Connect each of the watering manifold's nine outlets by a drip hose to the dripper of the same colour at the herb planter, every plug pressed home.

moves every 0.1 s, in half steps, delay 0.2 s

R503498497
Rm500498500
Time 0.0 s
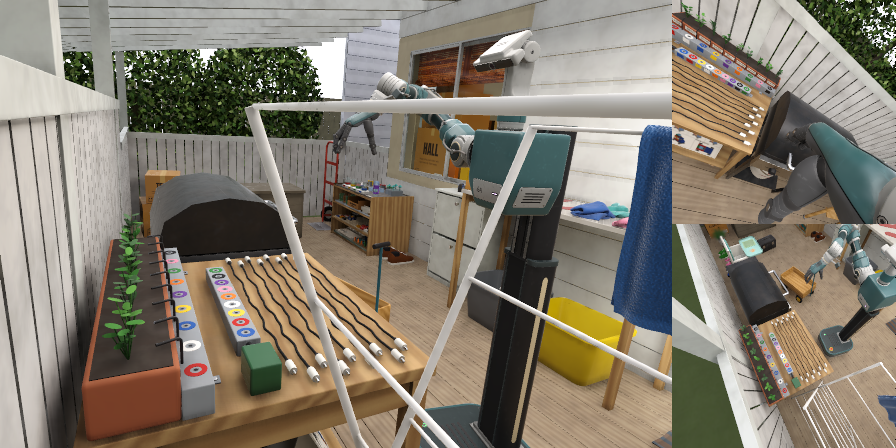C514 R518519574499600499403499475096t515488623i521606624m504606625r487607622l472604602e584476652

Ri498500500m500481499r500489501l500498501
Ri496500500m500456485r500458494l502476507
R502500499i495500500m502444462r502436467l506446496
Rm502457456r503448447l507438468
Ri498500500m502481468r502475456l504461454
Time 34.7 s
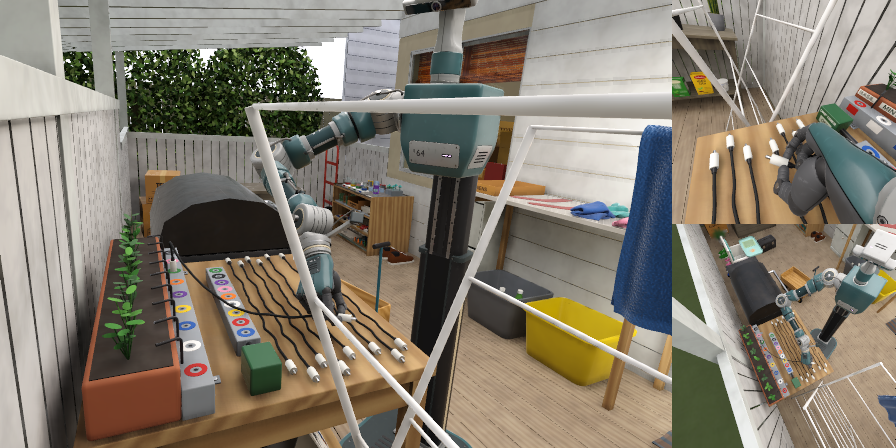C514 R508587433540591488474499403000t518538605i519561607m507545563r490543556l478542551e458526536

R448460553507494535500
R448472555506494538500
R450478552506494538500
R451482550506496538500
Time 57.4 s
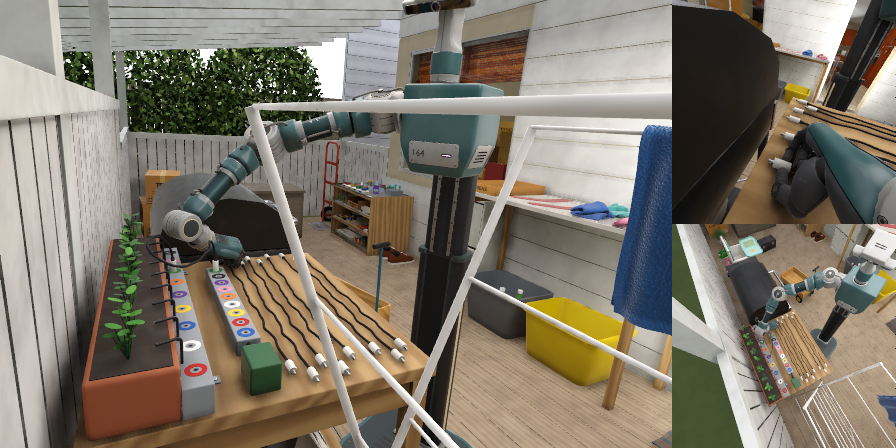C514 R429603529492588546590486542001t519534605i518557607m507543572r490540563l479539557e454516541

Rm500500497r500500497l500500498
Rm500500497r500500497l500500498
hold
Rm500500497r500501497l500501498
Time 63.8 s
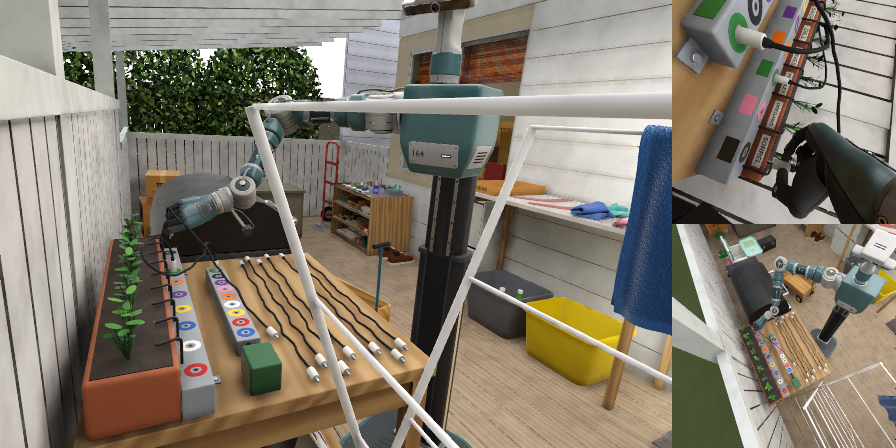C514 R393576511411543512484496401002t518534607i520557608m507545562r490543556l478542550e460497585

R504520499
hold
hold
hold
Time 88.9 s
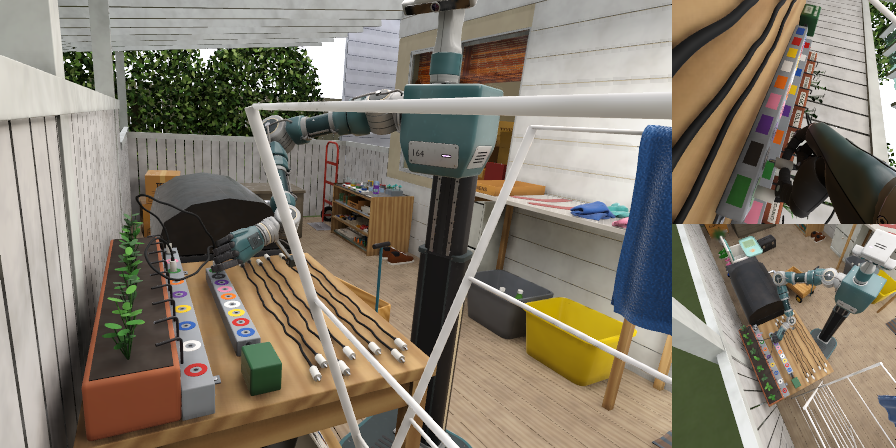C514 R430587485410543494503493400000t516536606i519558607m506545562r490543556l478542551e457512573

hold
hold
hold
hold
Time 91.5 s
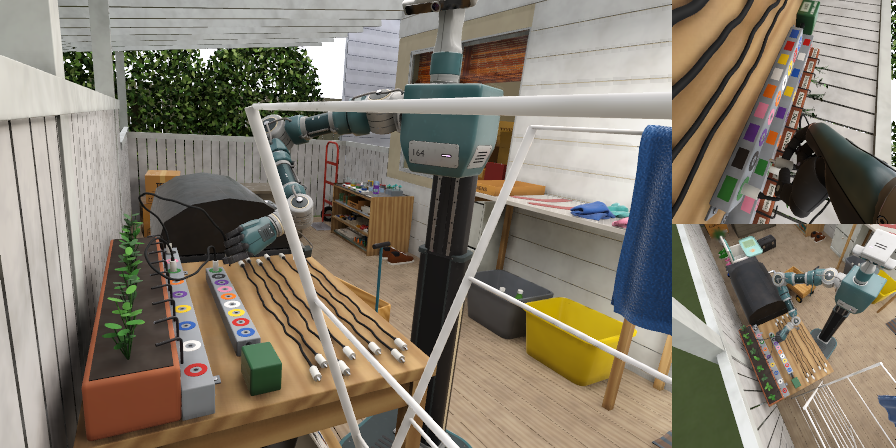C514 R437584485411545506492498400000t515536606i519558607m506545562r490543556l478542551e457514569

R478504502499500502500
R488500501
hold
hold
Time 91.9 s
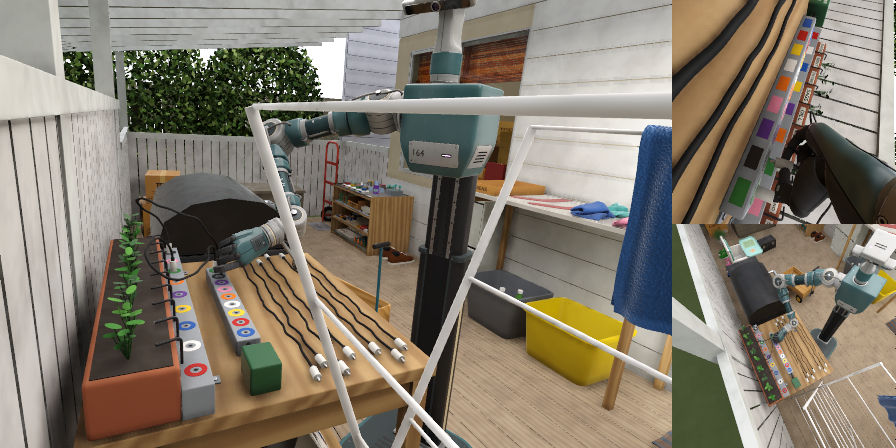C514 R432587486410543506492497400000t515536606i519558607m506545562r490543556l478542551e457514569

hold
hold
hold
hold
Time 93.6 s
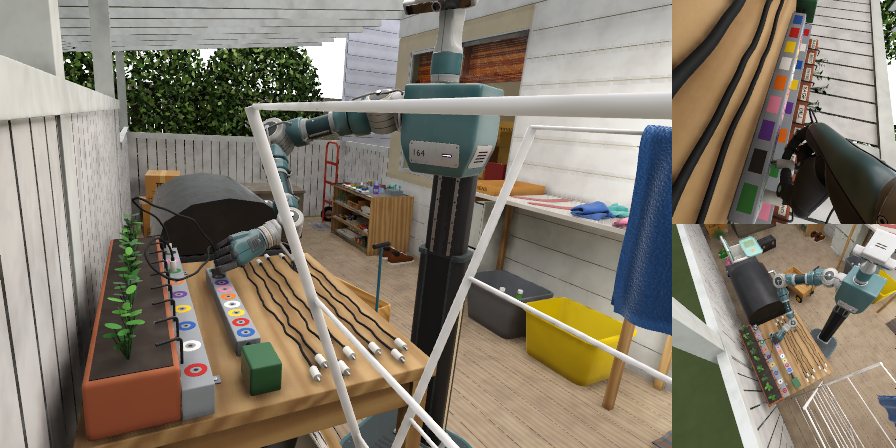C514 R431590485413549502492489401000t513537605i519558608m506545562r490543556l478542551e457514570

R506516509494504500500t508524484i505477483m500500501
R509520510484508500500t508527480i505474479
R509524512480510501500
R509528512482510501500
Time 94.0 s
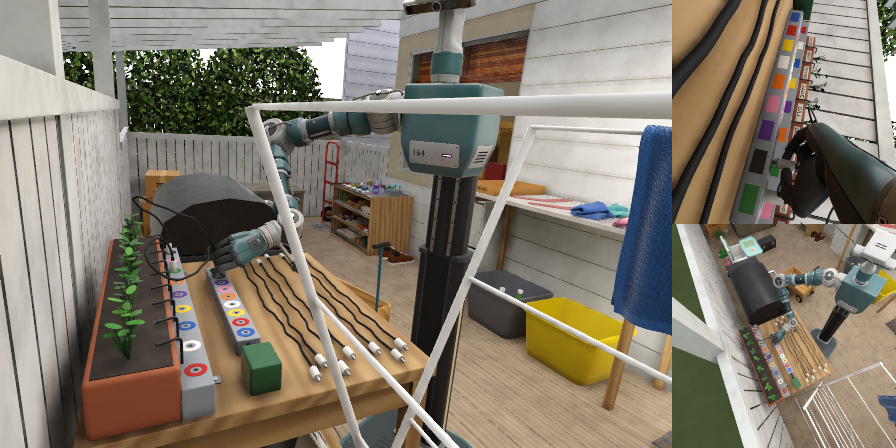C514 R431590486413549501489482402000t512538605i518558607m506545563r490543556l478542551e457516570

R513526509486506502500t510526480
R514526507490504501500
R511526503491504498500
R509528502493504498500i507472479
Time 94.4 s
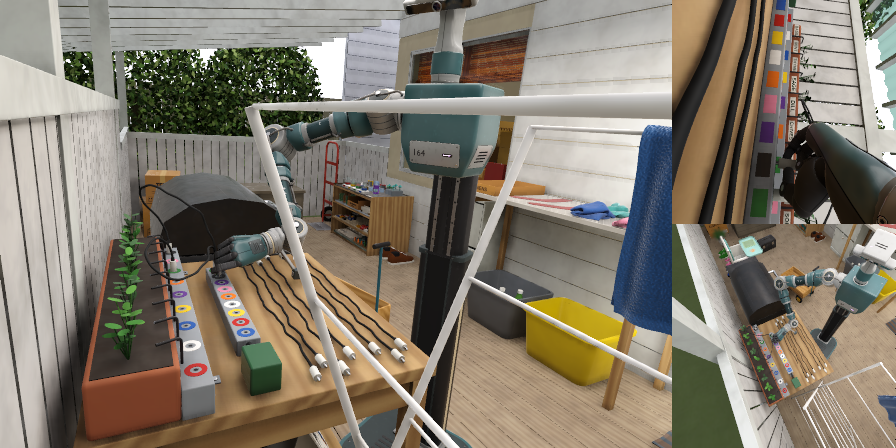C514 R431591487412547500484469406000t511539604i519559607m506545563r490543556l478542551e458519568

R507530504494504500500
R506530507494504500500
R508532508494504500500
R508528508494504500500
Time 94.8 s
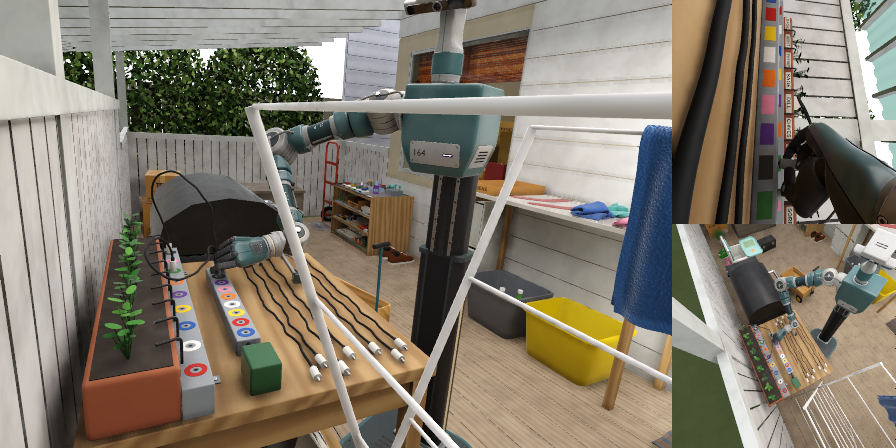C514 R431592487412547499481462410000t510540603i518560607m506545563r490543557l478542551e459522567

hold
R508528506501500498500
hold
hold
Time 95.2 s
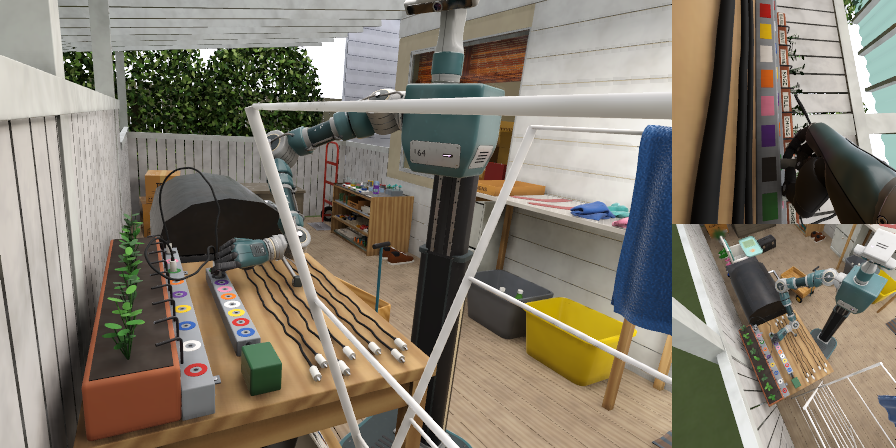C514 R431593486411546499479457412000t509541603i518560607m506545563r490543557l478542551e459523567

R508526506
hold
hold
hold
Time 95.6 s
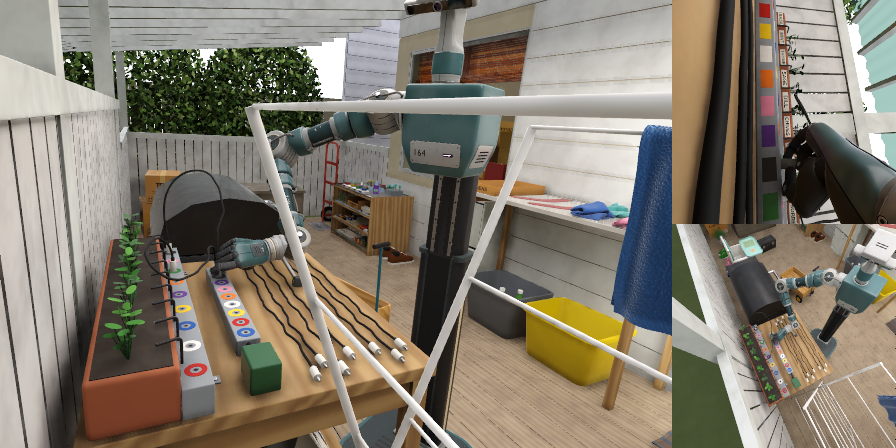C514 R432593486411546499479457412000t509541603i518560607m506545563r490543557l478542551e459523567

R505510503512494499500t513524483
R502496499523490500500t512519488i506476484m500499501r500499500l500500501
R501494498527490501500t508505499i502489494m500499505r500500503
R506496498528490503500t506493503i500502500m500497508r500498504l501498504
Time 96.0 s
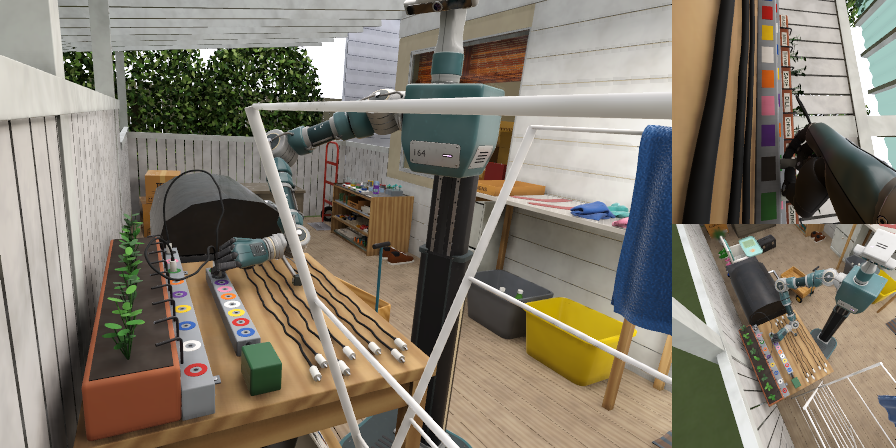C514 R431592486412547499482464408000t510540604i518559607m506545563r490543557l478542551e459521568

R510496499526488504500t506490504i499506500m500499508r500498508l501498507
R520494499523490502500t507490503i499507500r500498508l501498506e494482500
R537482492515494500500t504494501m500501504r500499506l500499504
R550472487506496500500t501499499i500501500r500500502l500500502
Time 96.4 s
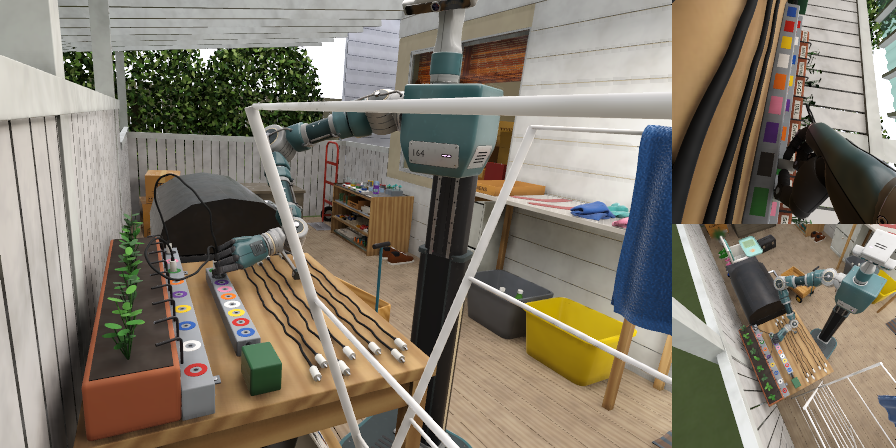C514 R433591486411545502489482402008t517530608i518564608m506543572r490541564l479539558e458518568

R550454487507492496500i500499500l500500501
R543440489513486493500
R531436492518480489500
R524442496523476486500
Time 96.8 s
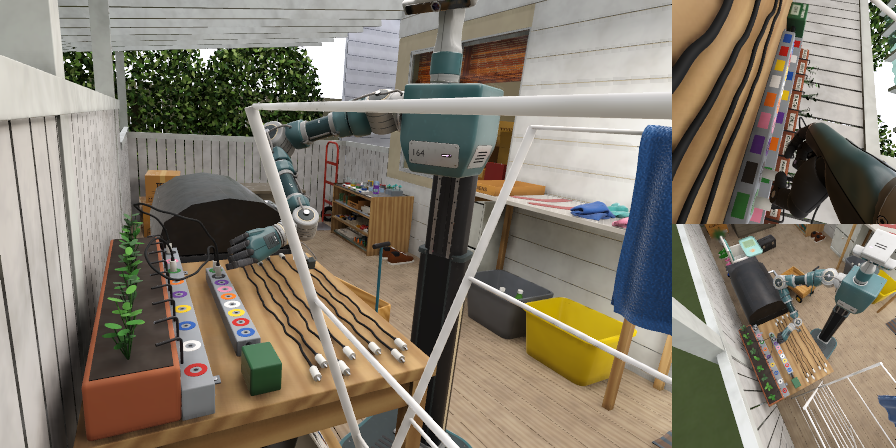C514 R442583484412548499495489401010t518529607i517565608m506543574r490541566l479539559e457514570

R520448505523474486500
R519454516523474486500
R517462526523474486500
R514470531523474486500
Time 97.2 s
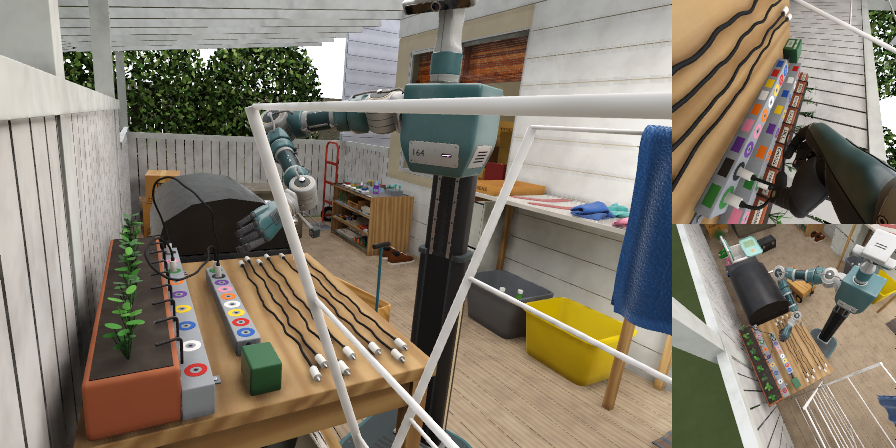C514 R447572484418557493512506401010t518529607i517565608m506543574r490541566l479539559e458503580

R512480536523476486500
R510486539523476486500
R511488541525474485500
R509490541525474485500
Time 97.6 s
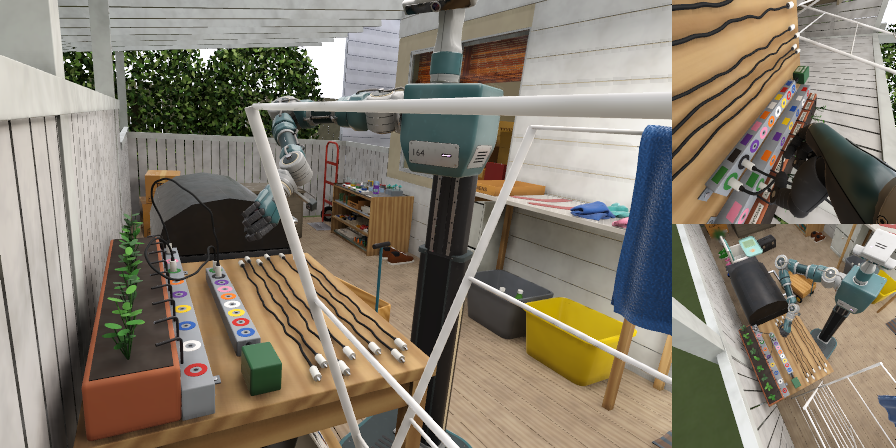C514 R449568492426566489531520407010t518529607i517565608m506543574r490541566l479539559e464495592

R506494540523474486500
R506498538523474486500
R508500537525474485500
R508500537525474485500
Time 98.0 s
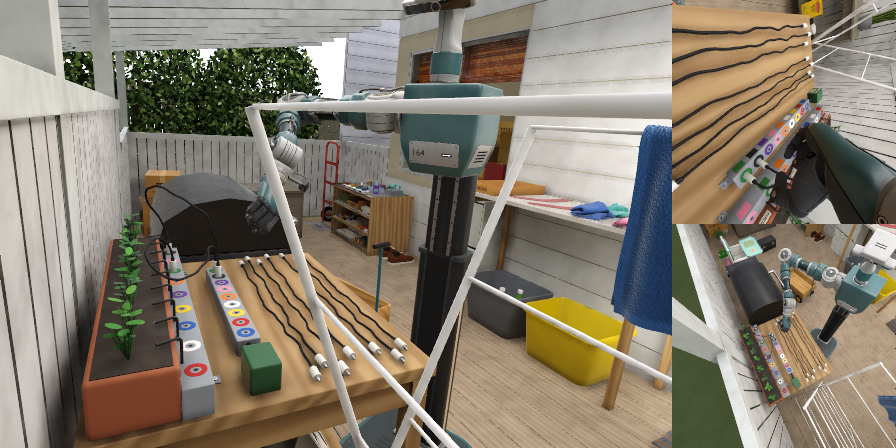C514 R451567500435575488551531419010t518529607i517565608m506543574r490541566l479539559e469491599

R510500537523474486500
R510500537523474486500
R510502537525474485500
R512504536525476485500
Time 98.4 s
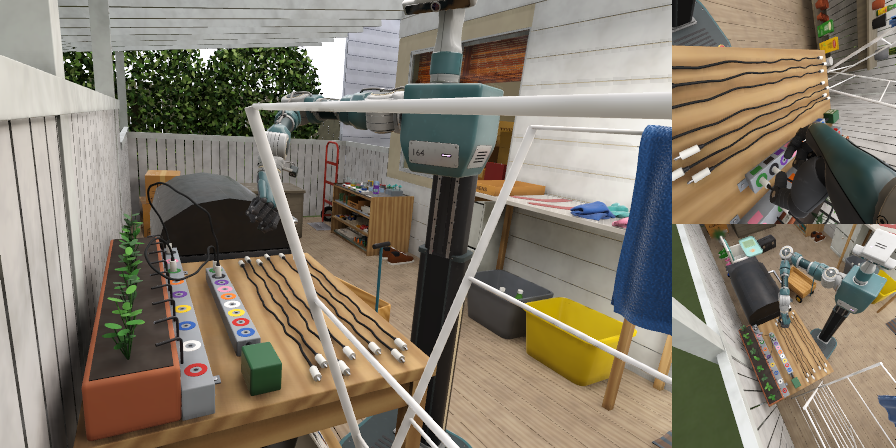C514 R452567508446583491568537437010t518529607i517565608m506543574r490541566l479539559e471490602

R514506536525476485500
R514506536523474486500
R514508536523474486500
R515510535523474486500
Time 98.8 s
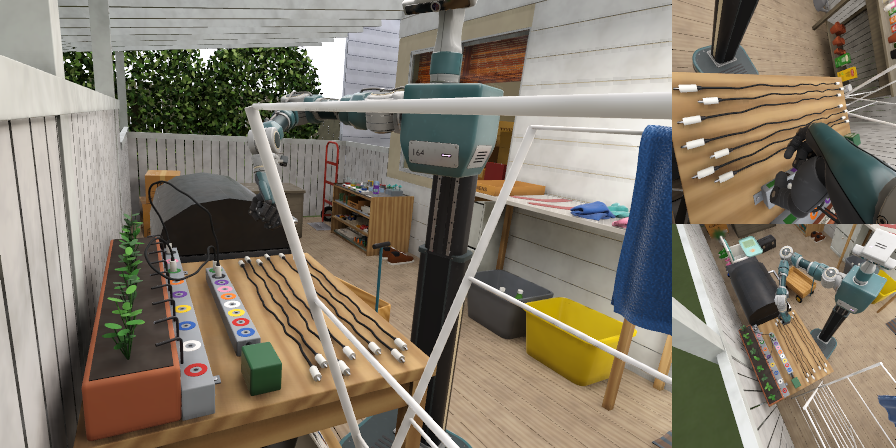C514 R454568516456590497582539457010t518529607i517565608m506543574r490541566l479539559e470490600

R517512535525474485500
R519512534525476485500
R521516532526476487500
R523518531524476488500
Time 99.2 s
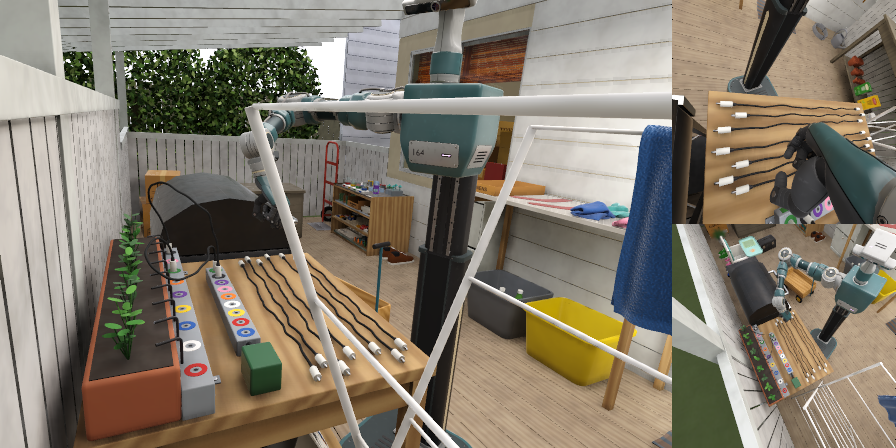C514 R458571524466594505592535480010t518529607i517565608m506543574r490541566l479539559e467491597

R523520531523474486500
R525520531523474486500
R528522530526474487500
R530524527526476487500e479512466
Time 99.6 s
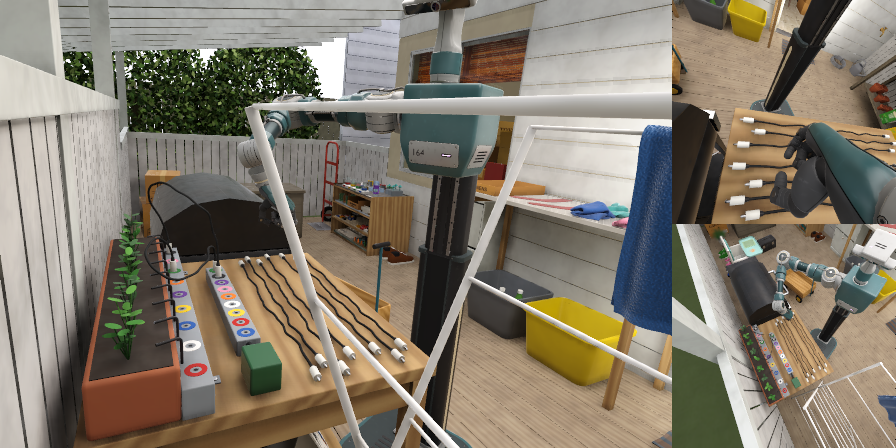C514 R462575531473595516596527503010t518529607i517565608m506543574r490541566l479539559e464494592

R532528527523476486500e481512466
R532530527523474486500e480512464
R536534528523474486500e482520463
R538534527524476488500e484524461
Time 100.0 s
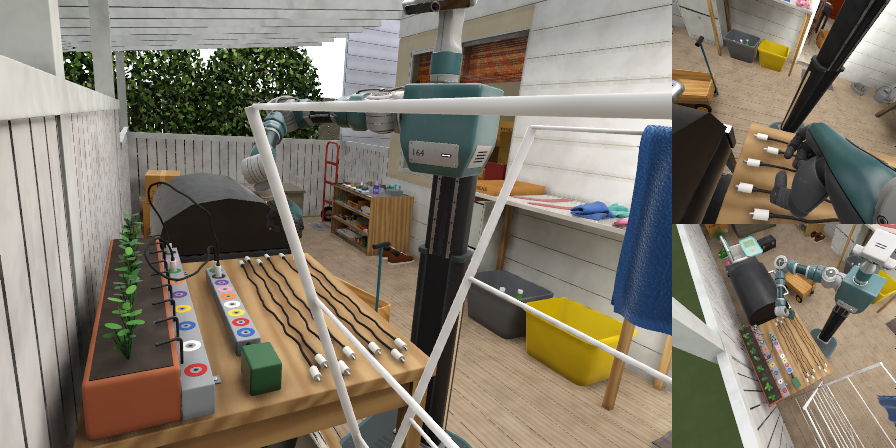C514 R469582537479594528596514525010t518529607i517565608m506543574r490541566l479539559e460497585

R541538531520480489500
R544540532514484492500
R541536531509492496500
R533528524
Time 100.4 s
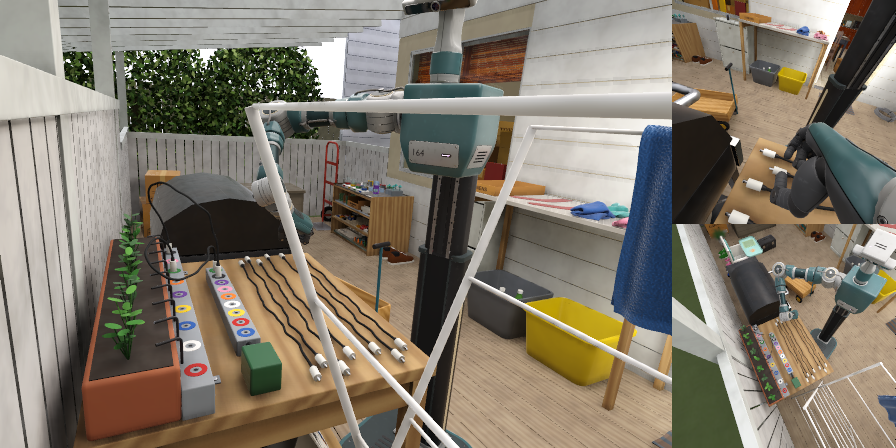C514 R476590544481590538591502541010t518529607i517565608m506543574r490541566l479539559e457502578

R520516513500500500500
hold
R502500499
hold
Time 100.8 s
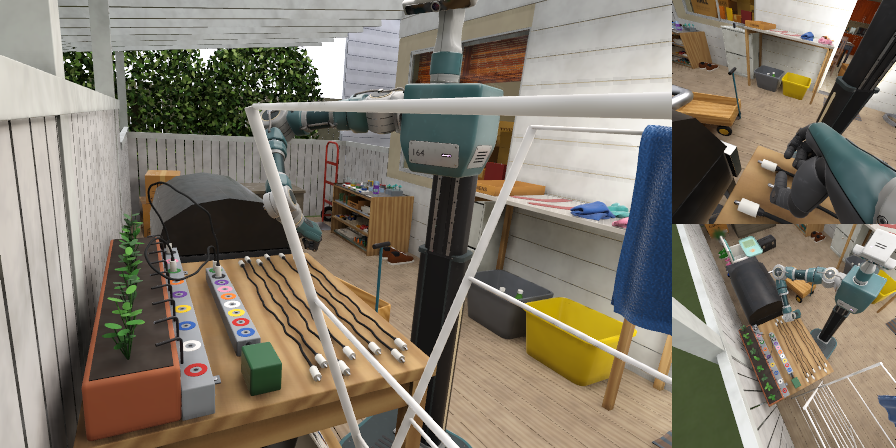C514 R481594547481590540591501542010t518529607i517565608m506543574r490541566l479539559e457504577

R502500501
R501508510
R499520519
R496532526502498499500
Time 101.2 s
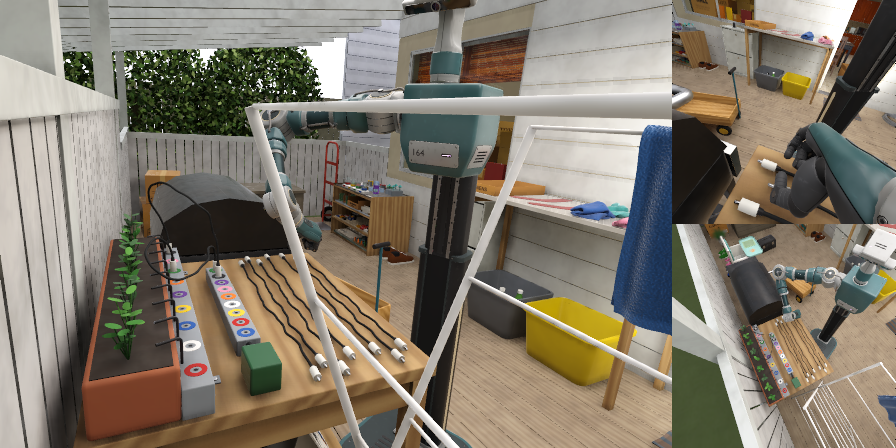C514 R481594548481590540591501542010t518529607i517565608m506543574r490541566l479539559e457504578

R498540523
R500536515502498499500
R502526506
R502514501
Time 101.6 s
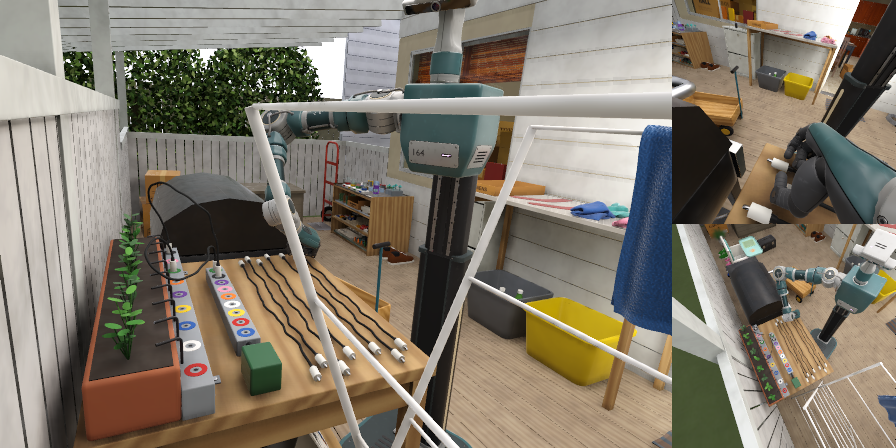C514 R479602552481589541590500543010t518529607i517565608m506543574r490541566l479539559e457506577

Rt499500500
hold
hold
Rt499504500i501495500
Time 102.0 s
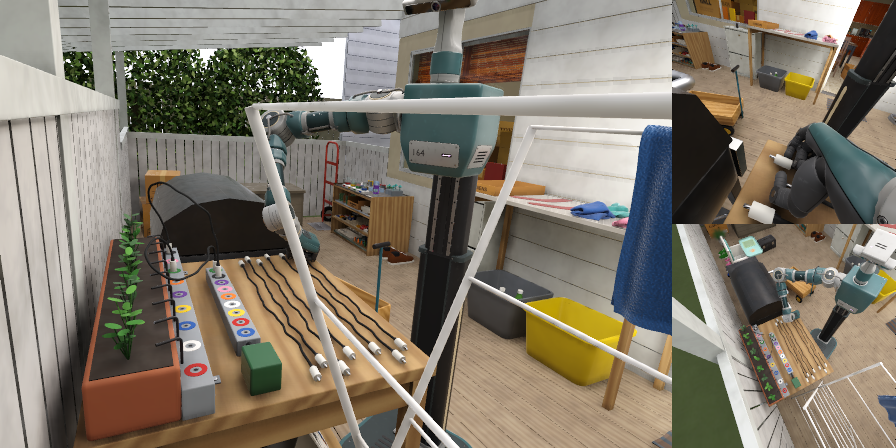C514 R479604553481589541590500543010t518529606i517565608m506543574r490541566l479539559e457507576

Rt499505500
hold
Ri499501500
hold
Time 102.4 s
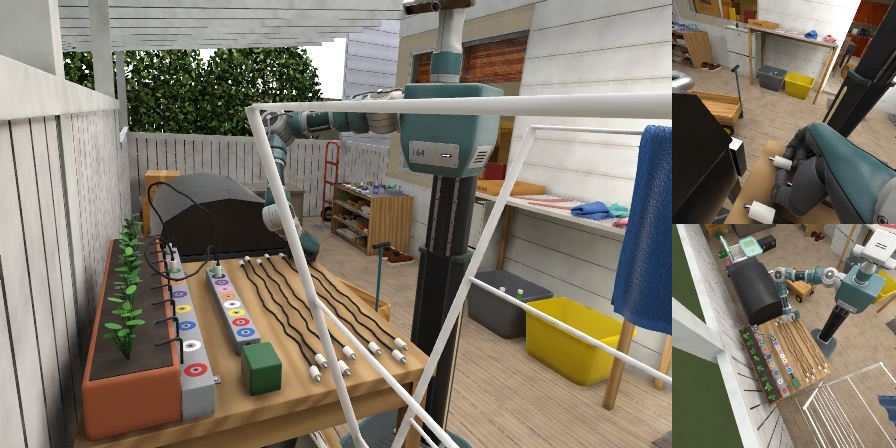C514 R479604553481589541590500543004t518533606i518561608m506543574r490541566l479539559e457507576

Rt499501500
Rt499502500i500501500
Rt499503500
hold
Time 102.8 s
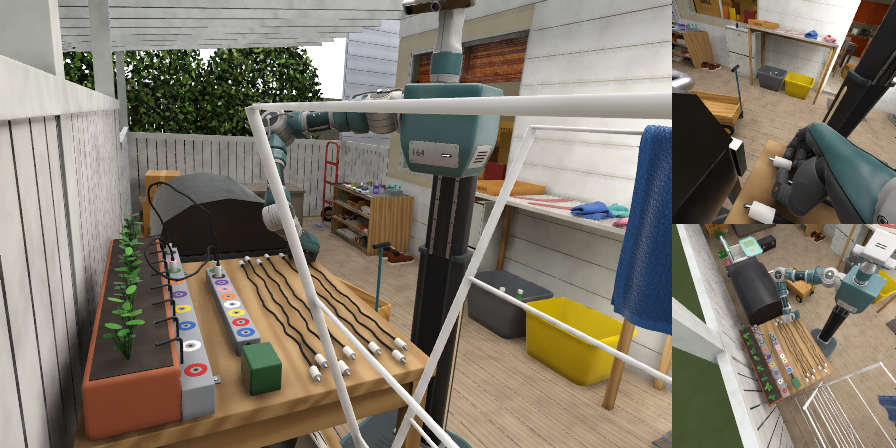C514 R479604553481589541590500543004t518534606i518562608m506543574r490541566l479539559e457507576

Rt499500500i500498500
Rt500504497i501493497m500500498r500500498l500500498
Rt501510494i502488494m500500497r500500497l501500497
Rt501512493i502488493m500500497
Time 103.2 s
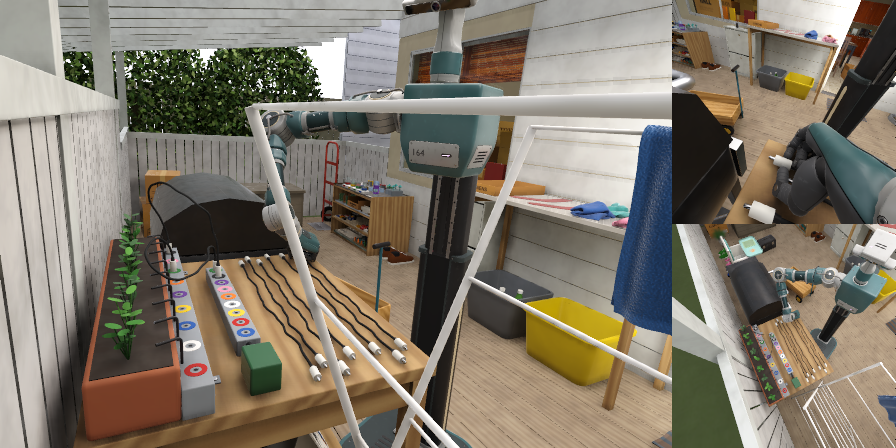C514 R479604553481589541590500543002t518535606i518561607m506543574r490541566l478539559e457507576

Rt501508496i502492496m500500497r500500497l501501497
Rt500504499i500496499m500500497r500500497
Rm500500497l500500498
Rm500500497r500500497l500500498
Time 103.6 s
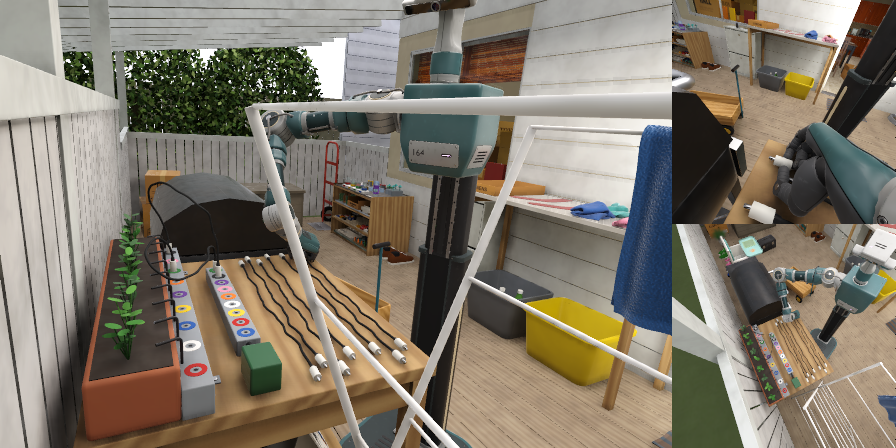C514 R479604553481589541590500543000t518537605i518560607m506543570r490541562l479540555e457507576

Ri501495498m500500497l500500498
R502496501i501496498m500500497r500501497l500501498
R502472501m500500497r500501497l500501498
R501444498
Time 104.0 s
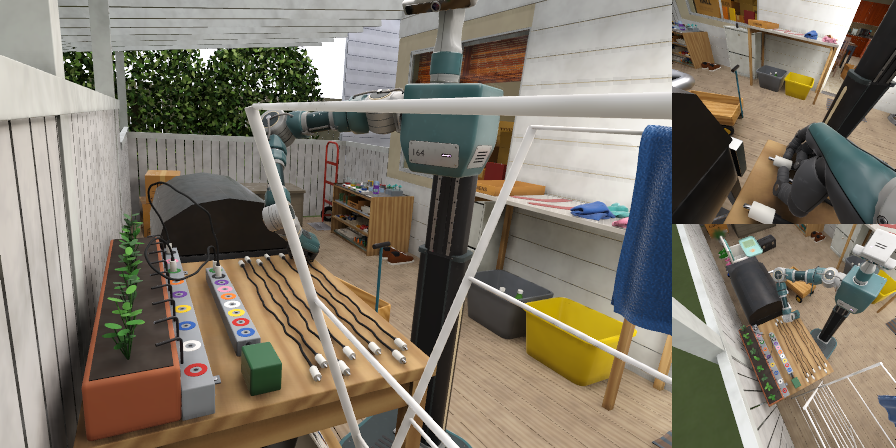C514 R479604553481589541590500543001t518536605i518560607m506543566r490541559l479540553e457507576

R496418486t501505498i501494498m500501498r500501498l500501499
R488408470i501494497l500501499
R478416446t501507497i501493497m500501499r499501499e493480489
R470432425501502502500t501509496i501491496r499501499e483486465
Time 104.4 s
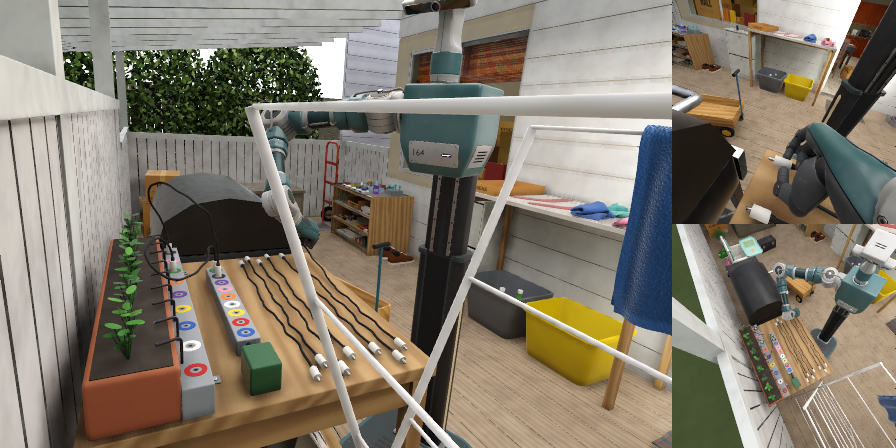C514 R478588550481590540590500543001t518536605i518560607m506544563r490542557l478542551e459501582

R465450414492510508500t501510495i502490495
R466462416481520513500t501511494i502489494
R470470425475524515500t501510495i502490495
R472472433473524515500t501506498i501494497m500501499
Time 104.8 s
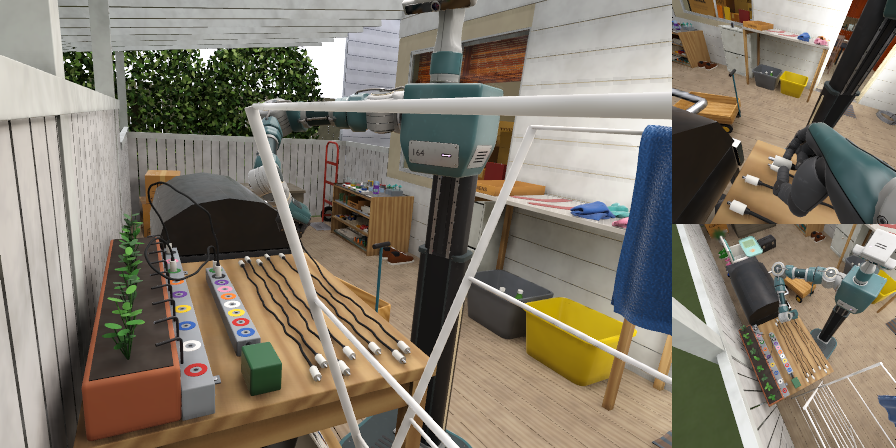C514 R471577533479591536593507536000t518537605i518560607m506545563r490543556l478542551e456499576

R475476436474524517500t501504499i501495498
R476476440474526517500t501505498
R477478444473526515500
R478478446473524515500m500500501
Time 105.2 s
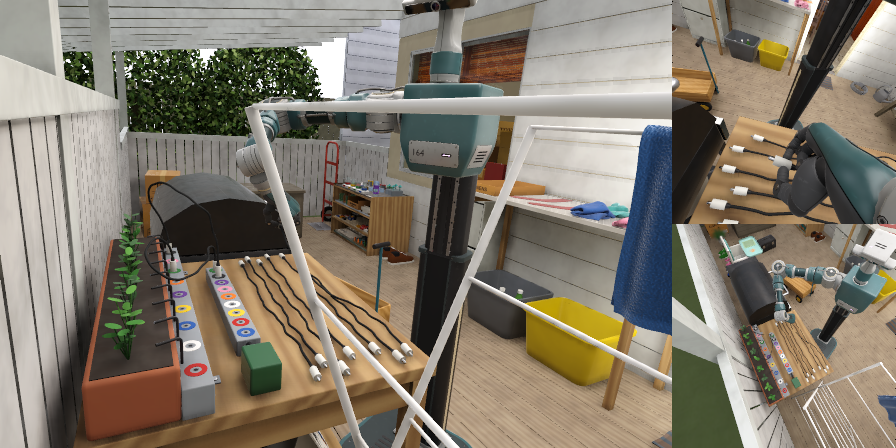C514 R464571519474594522596523516002t518536606i518560608m506546562r490543556l478542551e456496577

R480480447475524517500
R480480449474524517500
R480480449474524517500
R481480451473524515500
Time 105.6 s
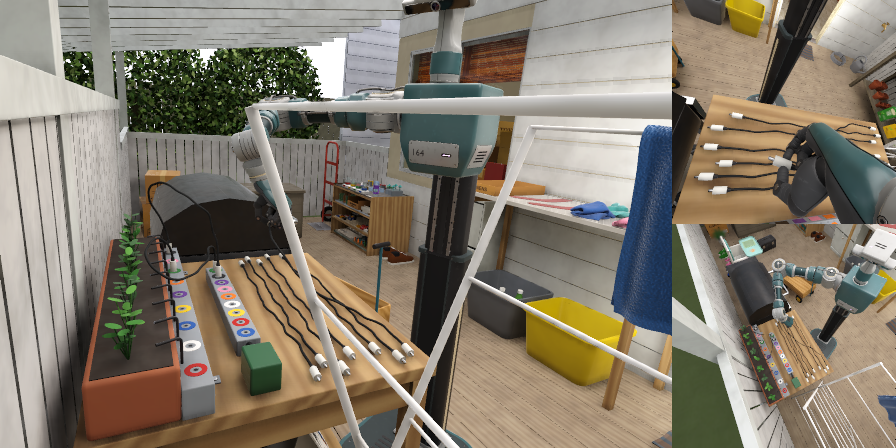C514 R459567507466594510594535493002t518536606i518560608m506546563r490543556l478542551e457495578

R482482453473524515500
R482484453473526515500i501494497
R482484453473526515500i501495497
R481486451474524517500i501494497e500494500
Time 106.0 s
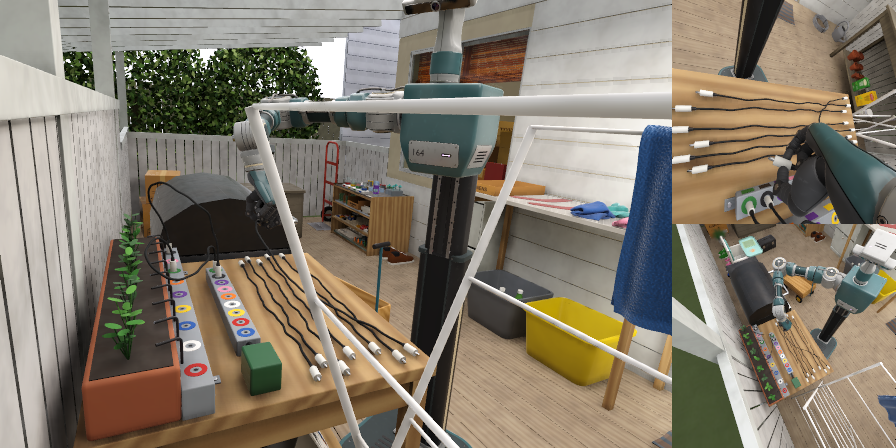C514 R454563496457590499586541469002t518536606i518560608m506546563r490543556l478542551e457495580

R481488451475524517500t501507496i501493496
R479488452474524517500t501506497i501494497
R480490454473524515500t501507496i502493496
R480492454473524515500t501508496i502492496
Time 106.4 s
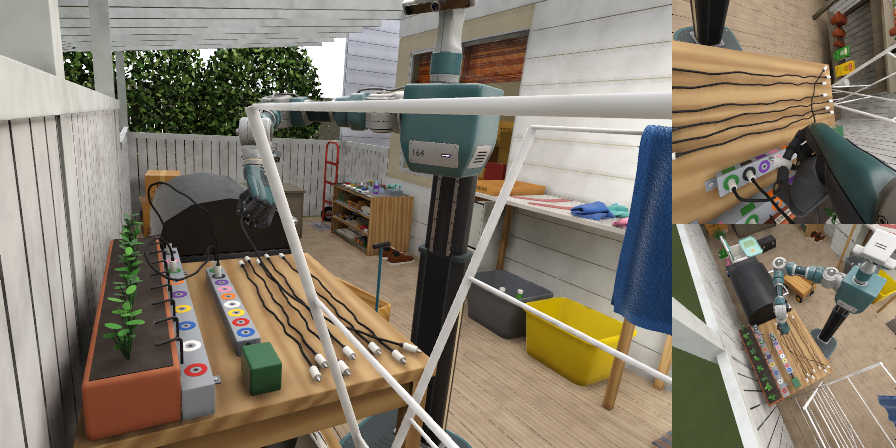C514 R449560485445583492573542446001t518536605i518560608m506546563r490543556l478542551e457494579

R479494452474524517500t501510495i502490495
R477494450474524517500t501511495i501489494
R477496450473524515500t502512494i502488493
R475498451473526515500i502488493
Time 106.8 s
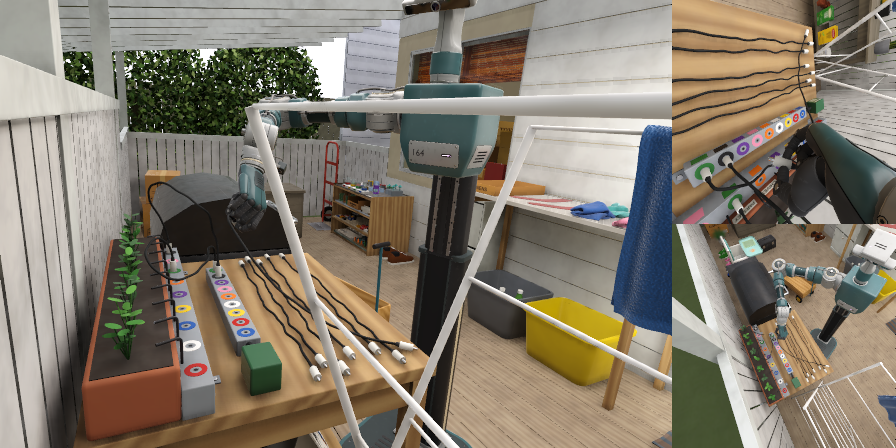C514 R443559475435574487557538427001t518537605i519560607m506546563r490543556l478542551e456496576

R473500451474526517500
R472500449474526517500
R472504447474524517500
R469506446474524517500e493532456
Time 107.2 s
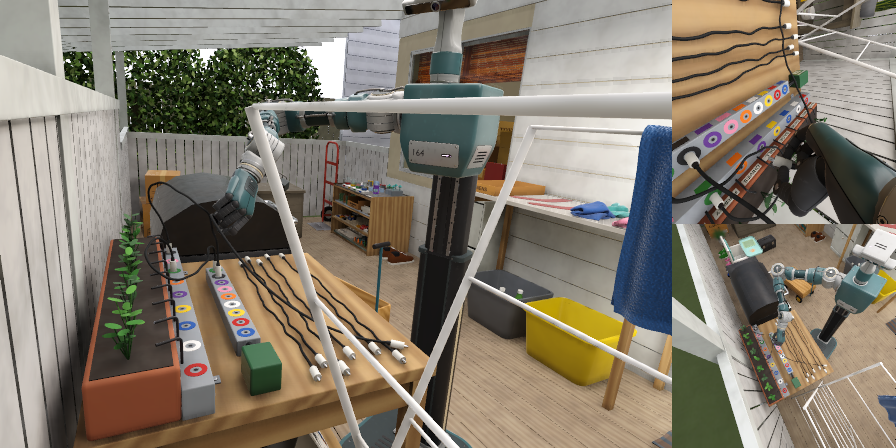C514 R436558464424564487538527412001t518537605i519560607m506546563r490543556l478542551e454501570

R466510443474526517500
R466516443475526517500
R469530452475524515500
R474540463477520514500
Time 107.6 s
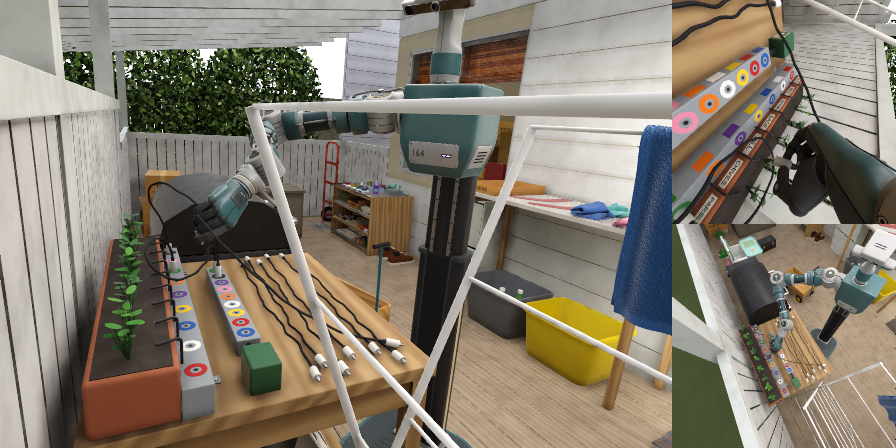C514 R428560452416553491519513403001t518537605i518560607m506546563r490543556l478542551e453509559

R483544482483516513500
R490540494488512509500
R498526501493508506500t501511495i502489495
R502510501t500506497i501493497m500500499
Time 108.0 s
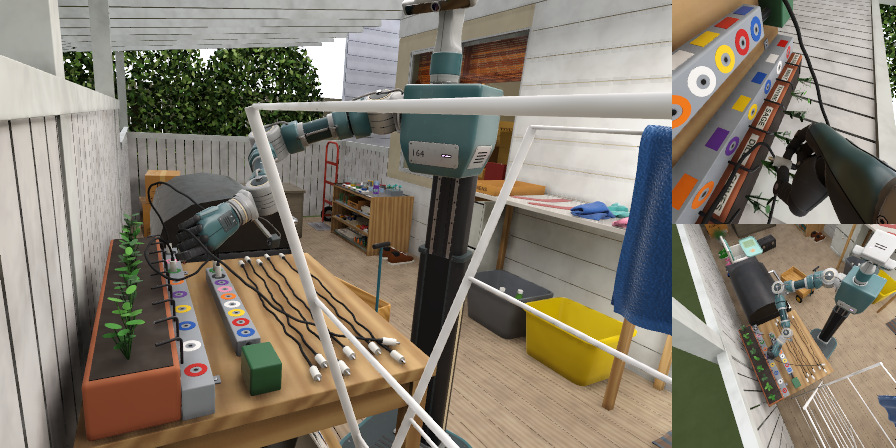C514 R424569447411545495506501400001t518537605i518560607m506546563r490543556l478542551e455520552

Rt500505498i501495498
hold
Ri501494497
R500504500498500501500
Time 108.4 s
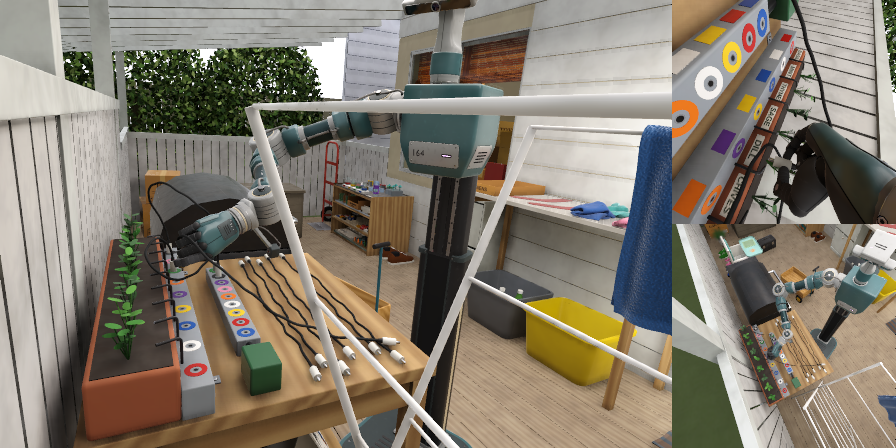C514 R424570448410544496505500400002t517536606i519560608m506546562r490543556l478542551e456521552

R498516501496500501500
R498532501493500504500
R496544499489500507500e511526495
R498546501489500505500
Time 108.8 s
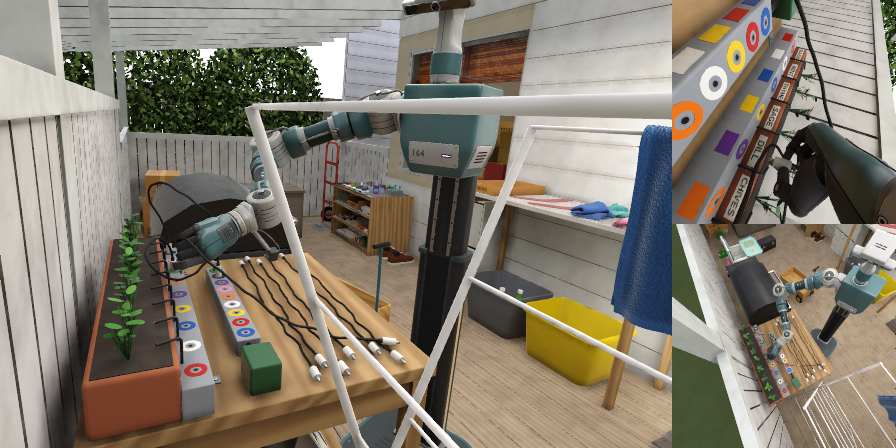C514 R423574447410543495504497400002t517536606i518560608m506546562r490543556l478542551e457523552

R500536500491500504500
R502520501
R504508501
hold
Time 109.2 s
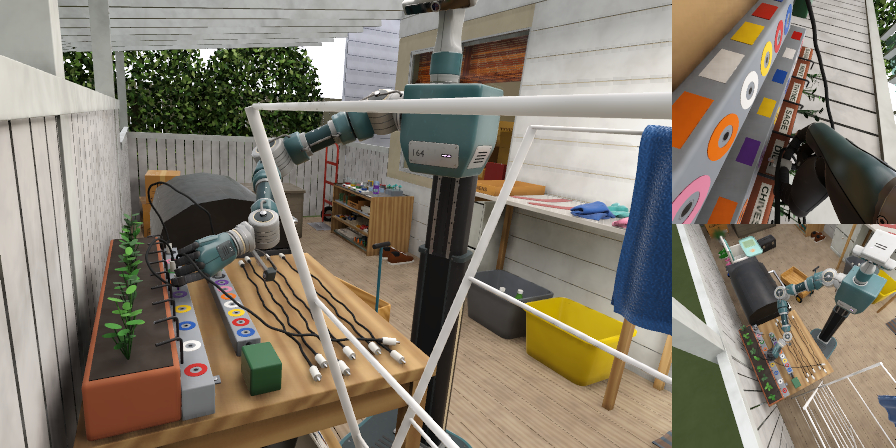C514 R422582447409540492505491400002t517536606i518560608m506546562r490543556l478542551e459528551

hold
hold
R502506499501500498500t501507496i501493496m500500501
R500514500503500495500t501508496i501492496
R500514500
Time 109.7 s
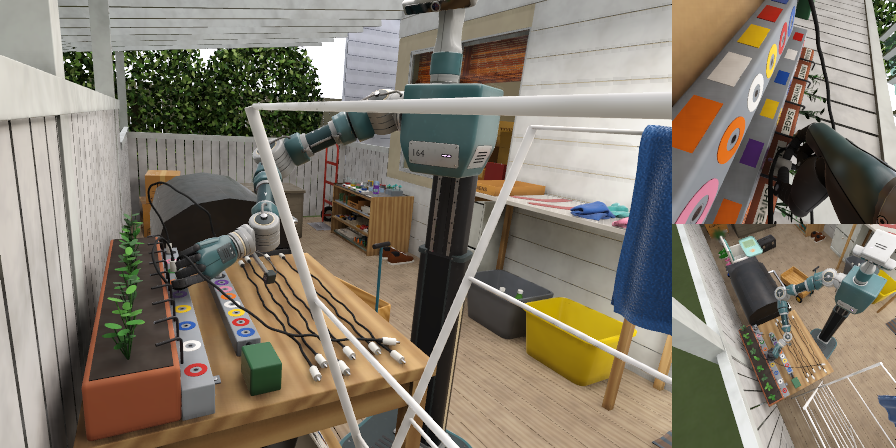C514 R422582447409540492505491400002t517536606i518560608m506546562r490543556l478542551e459528550

R502512499501500498500
R502512501t502509496i502491496
R501512502t503511494i502489494
R503514503t503513493i502487493
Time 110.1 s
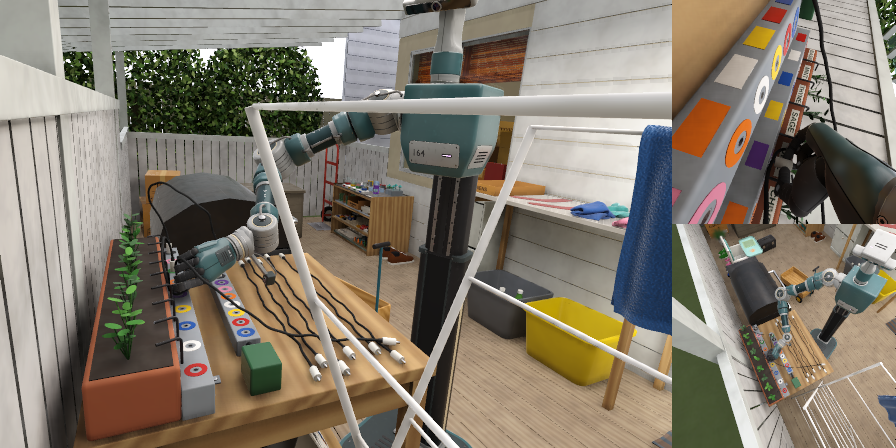C514 R422584447410542492505492400001t516537605i518560607m506546563r490543556l478542551e459529550

R506516507t504514492i503486492
R506514507t504516491i503484491
R503516505500500500500
Rt504516491
